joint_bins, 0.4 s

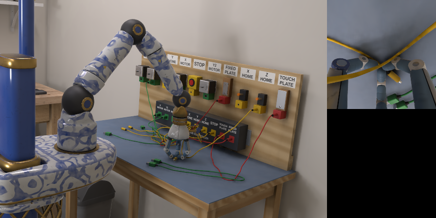R joints -6 38 -25 114 28 34 100, 470 -103 0, 0 0 -100, -73 -68 0, 7, tips 0 -16 131, 9 5 133, -8 5 133. Torso joints 577. Base. Camera -689 -1252 582, 66 72 -23, 74 -67 7

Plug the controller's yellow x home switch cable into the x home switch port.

128 128 128 128 128 128 128 0 128 128 128 126 127 128 131 126 128 128 128 128 128
